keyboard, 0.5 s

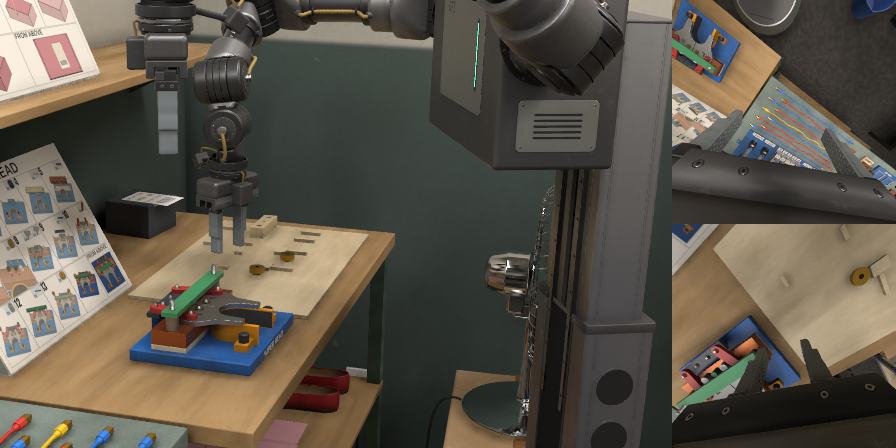R -175 543 1735, 0 100 0, 60 0 80, 46. L -194 244 1209, 0 100 0, 16 0 -99, 110. Base. Camera 665, 1 28 96, 100 -3 0

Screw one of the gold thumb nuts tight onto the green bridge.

R> d19 f17 w77 q40
